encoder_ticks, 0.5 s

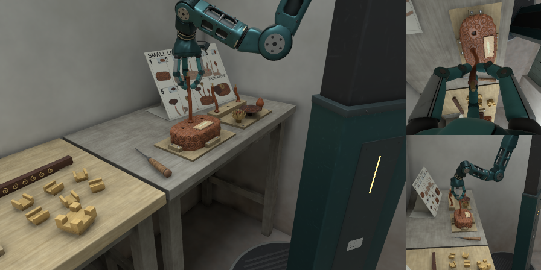R joints -57 14 104 -30 -97 -129, 327 303 198, -9 0 -100, -99 5 9, 12, tips 0 -13 152, 13 7 152, -13 8 152. Torso joints 834. Base. Camera -581 535 443, 87 -27 -42, -30 -95 -1
1399,2203,3228,1709,945,577,12,0,-13,152,13,7,152,-13,8,152,834,0,0,2048

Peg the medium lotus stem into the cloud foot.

1398,2226,3277,1702,883,541,38,0,-27,153,23,14,152,-24,14,153,834,0,0,2048
